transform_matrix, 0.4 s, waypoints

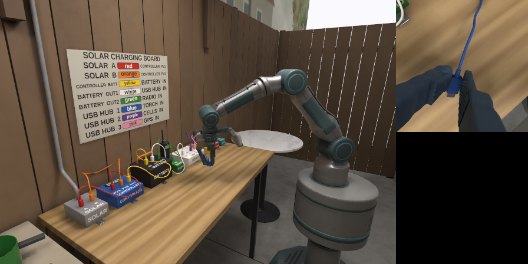R 453 424 83, 13 -24 -96, -71 -70 8, 16. Base. Camera -176 1206 513, 65 -71 -27, -74 -67 0
matrix: 0.696 -0.706 0.132 0.453 -0.668 -0.703 -0.242 0.424 0.264 0.080 -0.961 0.083; gripper: 0.016
base: 0.000 0.000 0.000

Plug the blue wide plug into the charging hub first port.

matrix: 0.577 -0.581 0.574 0.524 -0.480 -0.810 -0.337 0.394 0.661 -0.081 -0.746 0.100; gripper: 0.000
